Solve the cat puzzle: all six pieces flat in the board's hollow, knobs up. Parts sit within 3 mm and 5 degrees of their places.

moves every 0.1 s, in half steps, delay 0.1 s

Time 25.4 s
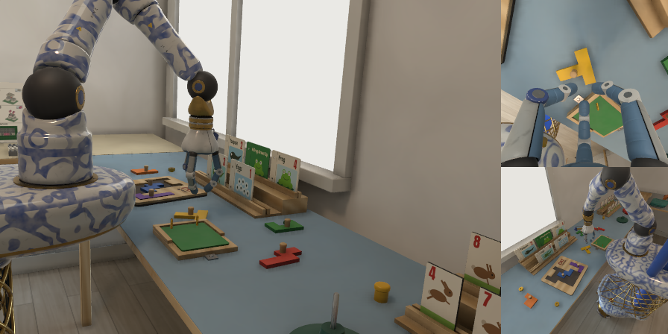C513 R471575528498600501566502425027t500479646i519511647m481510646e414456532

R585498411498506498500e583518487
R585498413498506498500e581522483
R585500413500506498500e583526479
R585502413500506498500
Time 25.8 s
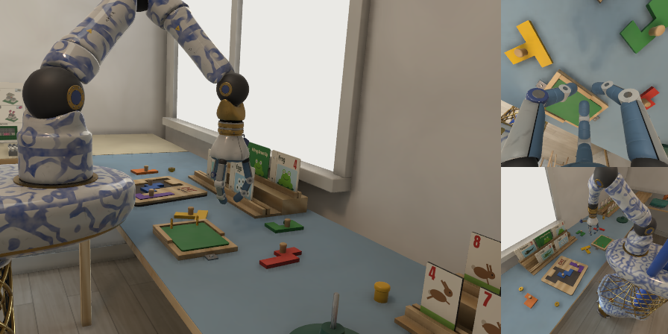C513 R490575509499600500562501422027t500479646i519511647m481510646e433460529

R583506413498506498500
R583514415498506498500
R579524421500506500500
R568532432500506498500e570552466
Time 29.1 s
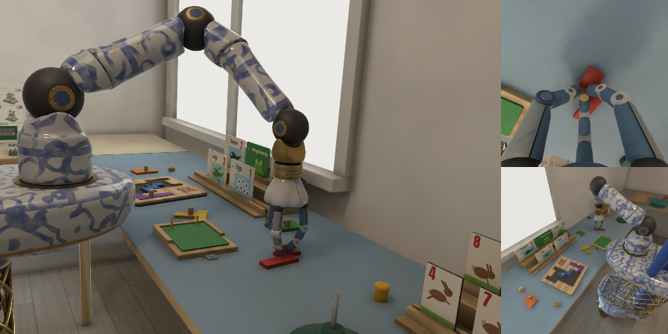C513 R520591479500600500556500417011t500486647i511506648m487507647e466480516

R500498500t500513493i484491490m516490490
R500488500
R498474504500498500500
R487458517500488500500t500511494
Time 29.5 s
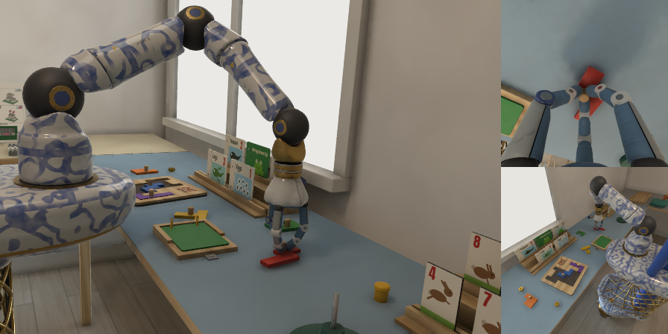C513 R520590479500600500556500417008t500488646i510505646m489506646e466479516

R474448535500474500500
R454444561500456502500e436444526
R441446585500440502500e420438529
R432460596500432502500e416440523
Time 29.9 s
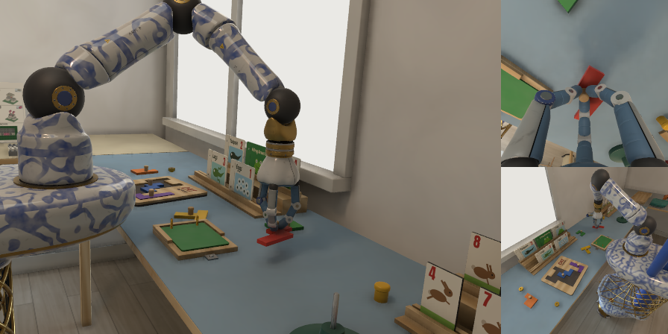C513 R514580487501600501572500430008t500487646i510505646m489506646e456469519

R430476598500428502500e421450517
R430490600500426502500
R430498600500426502500
R428500600500428502500
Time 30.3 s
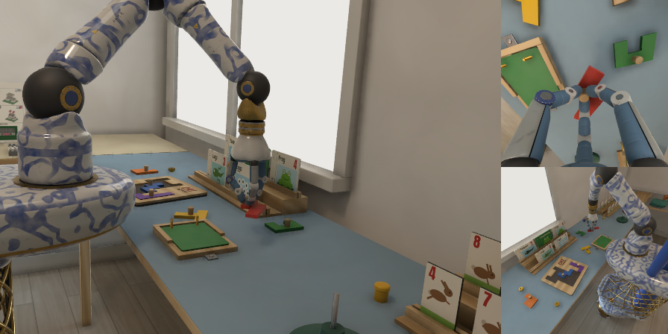C513 R498574508501600501597500477008t500487646i510505646m489506646e439458523

R428500600500428502500
R430500600500428502500e447484511
R430500600500428502500e451490513
R430500600500428500500e455492509
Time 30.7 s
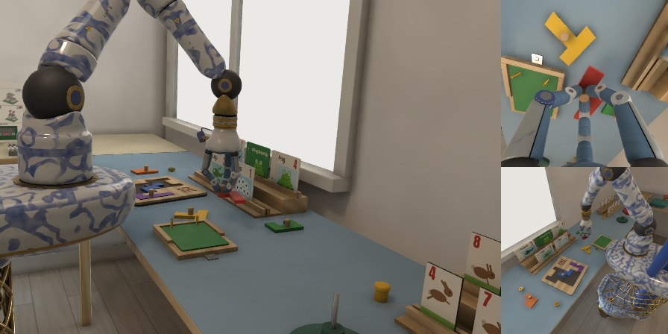C513 R482574529500600500595500533008t500487646i510505646m489506646e426453524

R430500598500430500500e461496508
R430500600500430502500e465500512
R430500600500428502500i484493490e469504514
R430500600502428502500e471508516
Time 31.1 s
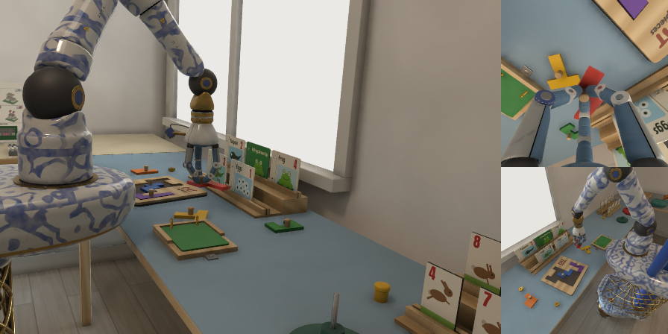C513 R466574551500600499563501578008t500487646i510505646m489506646e416452527

R430500598502428502500
R430500598500428500500
R430500598500430500500
R430504600502430502500
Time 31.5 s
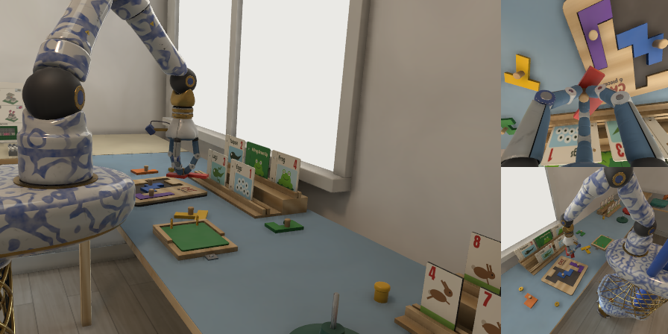C513 R450574573500600499512501599008t500487646i509506646m489506646e410455531

R430508598502428502500
R430522596500430500500e481542543
R434534592500434500500e481552549
R448540573502448500500
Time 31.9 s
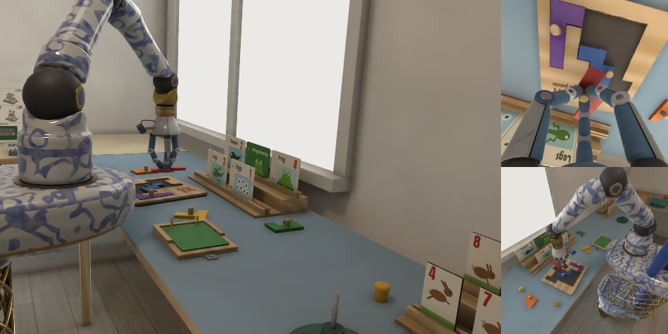C513 R434576595500600499458501591008t500487646i509506646m489506646e406462539

R465540548502464500500
R485534523502482500500
R498524508
R500514500
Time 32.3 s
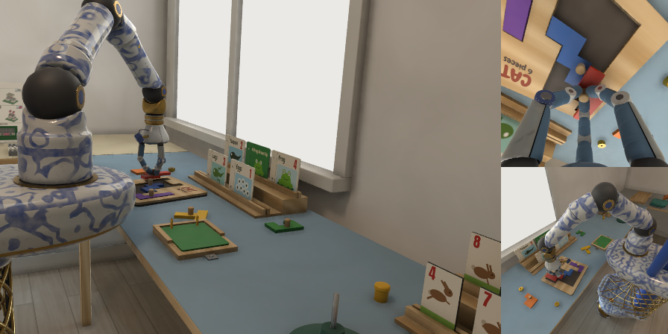C513 R425585606500600499433501575008t500487646i509506646m489506646e404471547

R500506500502500500500
hold
R502500498
hold
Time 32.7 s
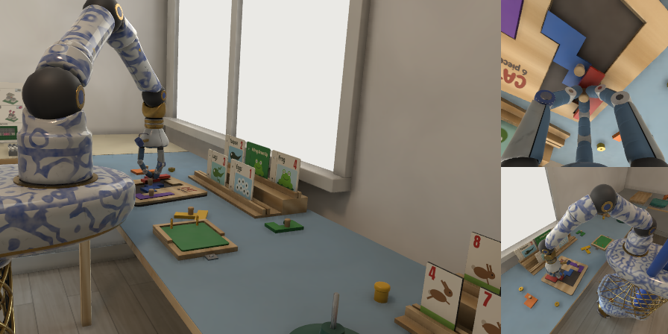C513 R425587606500600500433500574008t500487646i509506646m489506646e405472547

hold
hold
R500500500502502500500
R500502502504506500500
R498504504504506500500
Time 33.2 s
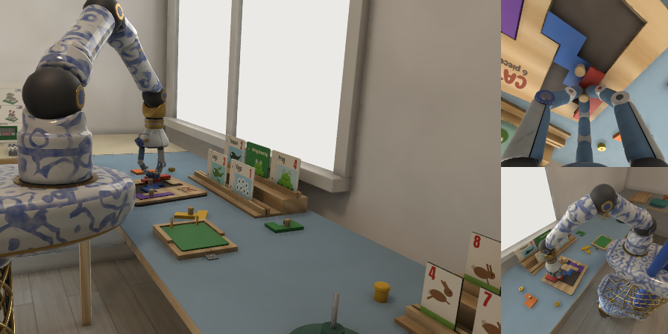C513 R425587606500600500434500575008t500487646i509506646m489506646e405472547

R498506502i485492491
R500508500500502500500
R502508500
R502512500
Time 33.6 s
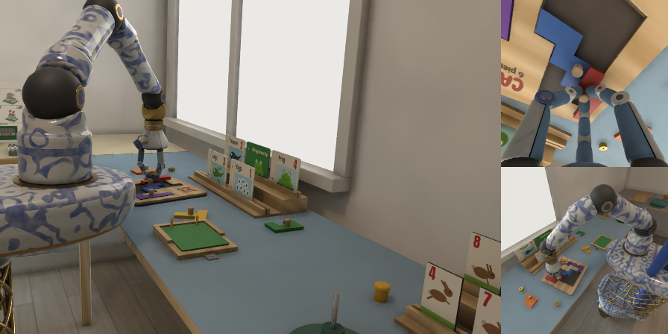C513 R425588607500600502436499577008t500488646i509506646m489506646e405473547

R500512500
hold
R500502500
hold
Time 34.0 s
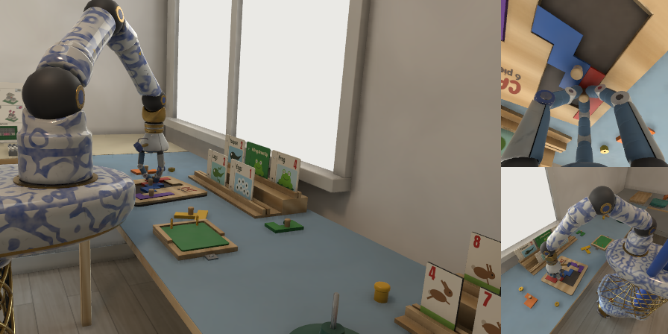C513 R425590607500600502436499577010t500486646i510506646m488507646e405474548

hold
R500500500t500506497i492496496m508495496
Rt500499500i499500500m501500500
R500498500i501500500m499500500
R500496500t500499500i501501500m499501500
Rt500499499i502501499m499501499
Rt500498499i502501499m498501499
R500498500t500493500i507504500m494503500
Rt500495501m495503501
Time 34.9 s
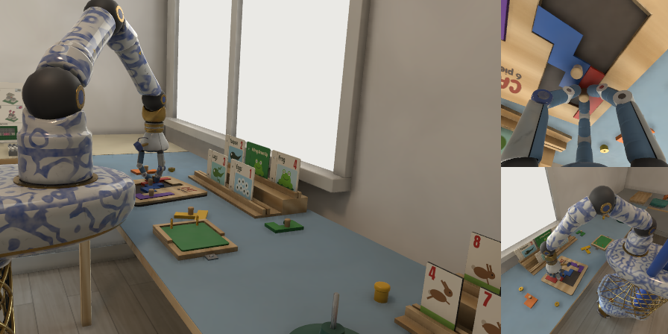C513 R425590607500600502436499577014t500485645i512507646m486508646e405474548

R500496498t500496501
R500494498m499501500
R500486500
R500478498
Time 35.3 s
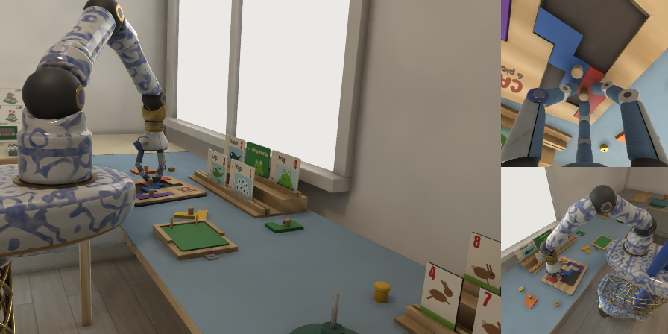C513 R425589607500600502436499577026t500479646i518510646m481510647e405473548

R507464486
R518454469
R532456438
R545462413
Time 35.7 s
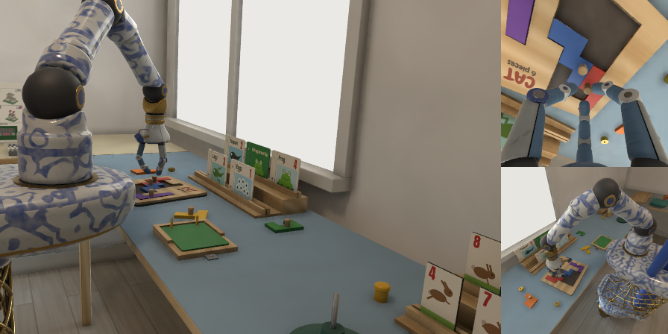C513 R427582604500600502436499577026t500479646i518511646m481511646e406467543

R554474399e521448447
R554490395
R554498395496500500500
R556498393
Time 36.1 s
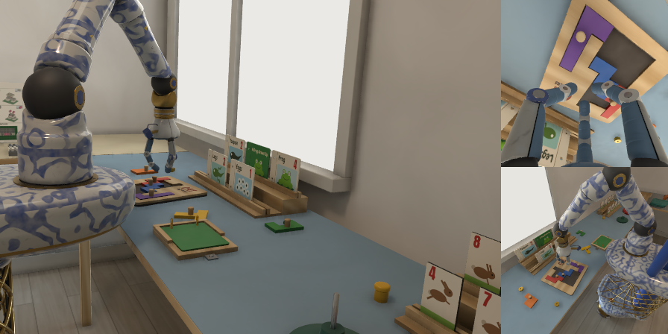C513 R438576583500600502436498577026t500479646i518511646m481511646e411455532

R556500393
R554502393
R554506393496500500500e532484464
R554512395e534490470
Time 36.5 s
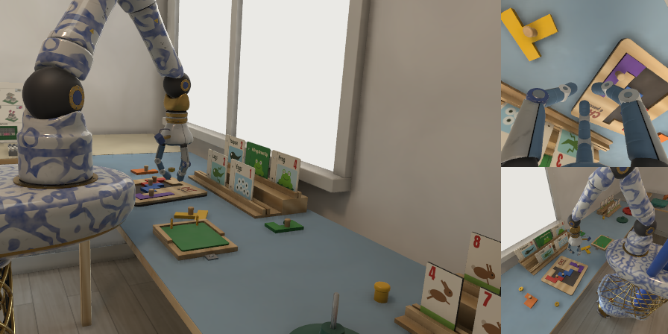C513 R451576559500600502436499577026t500479646i518511646m481511646e419449521

R550524405e541500476
R543530416498500500500e545508485
R527530446
R514524473
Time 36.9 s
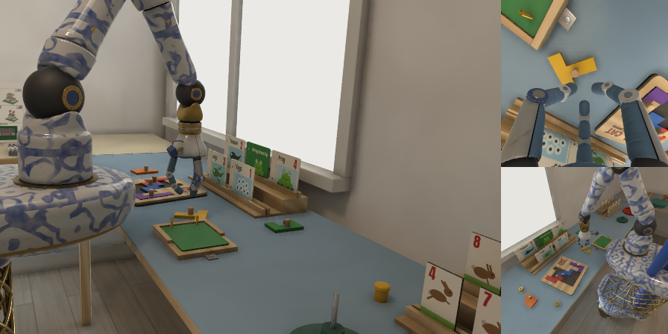C513 R462581539500600501436500577026t500479646i518511646m481511646e428448515

R505514490
R502506498
hold
hold
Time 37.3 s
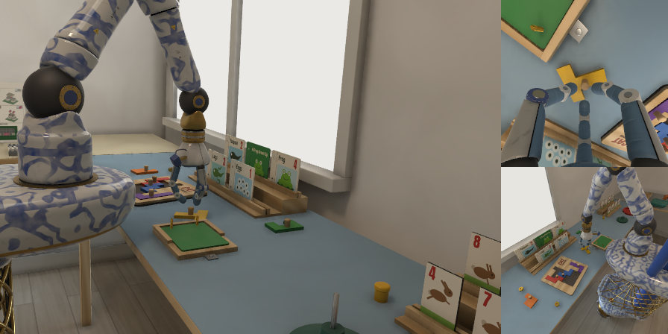C513 R464584535500600500436500577026t500479646i518511646m481511646e432450516

hold
R498512500
R498524498
R500528498
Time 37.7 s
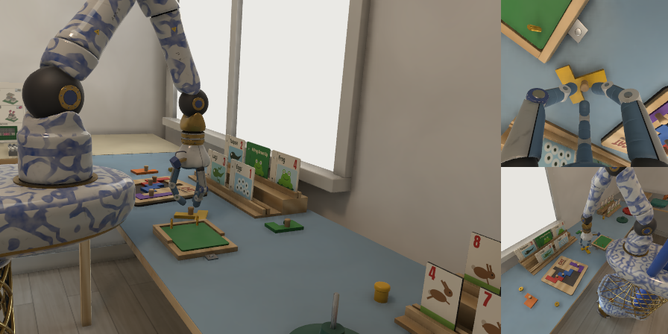C513 R464586535500600500436500577026t500479646i518511646m481511646e433450516

R500526498
R500516500
R500508500
hold
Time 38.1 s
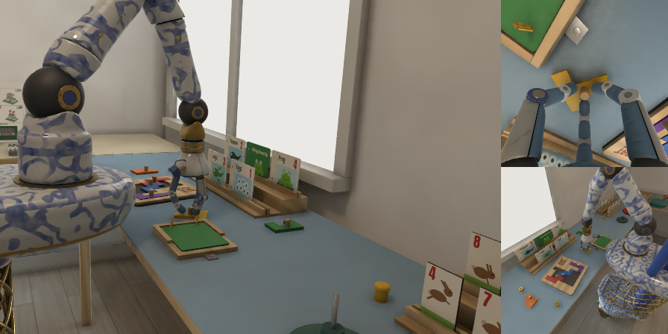C513 R464591535500600500436500577026t500479646i518511646m481511646e436453518

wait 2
Rt500505500i496498500m504498500
hold
Rt500505500m504498500
Rt500505500i496498500m504498500
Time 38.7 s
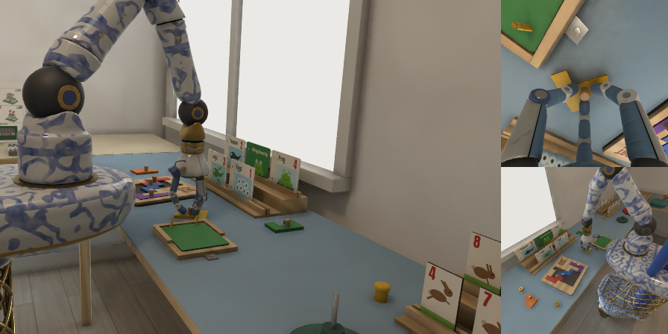C513 R464591535500600500436500577020t500482647i516509646m484509647e437454519

Rt500505500i496498500m504498500
Rt500505500i496498500m504497500
Rt500505500i496497500m504497500
Rt500503498i497498498m504498498
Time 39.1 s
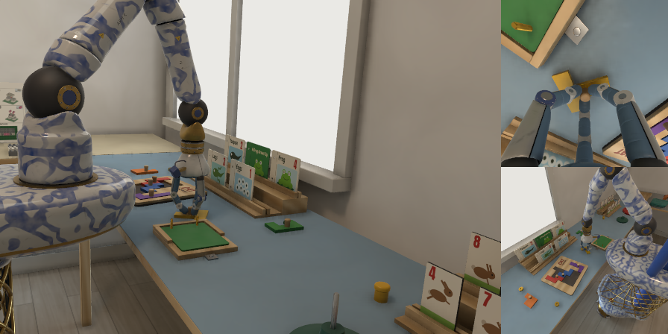C513 R464591535500600500436500577011t500488647i512508647m488507647e437454519

Rt500507496i491494494m510495494
Rt500511493i485491490m515492490
R500494500t500512493i484491490m516491490
R500482500m515492491
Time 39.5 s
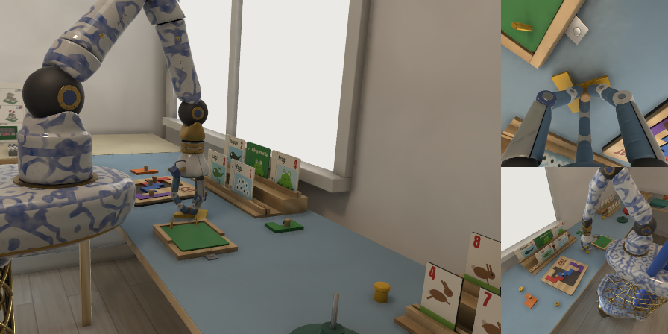C513 R464591535500600500436500577008t500489646i512507646m490506646e436453518

R495468510500504500500t500511494
R488454527500510500500
R479444555500518500500
R467442584500528500500
